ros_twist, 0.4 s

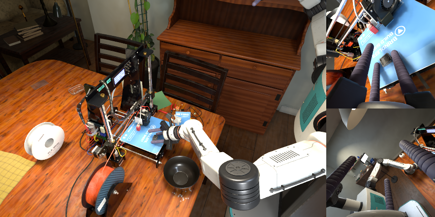R 492 -142 749, 19 98 -7, 98 -19 2, 116. L 749 229 114, 82 0 -57, -28 -87 -41, 51. Camera 406 848 1003, 30 -65 -70, -91 -42 0

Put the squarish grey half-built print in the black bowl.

right_twist: {linear: {x: 0.001, y: 0.000, z: 0.000}, angular: {x: 0.00, y: 0.00, z: 0.00}}
right_gripper: {position: 0.116}
left_twist: {linear: {x: 0.000, y: 0.001, z: 0.002}, angular: {x: 0.00, y: 0.00, z: 0.00}}
left_gripper: {position: 0.023}
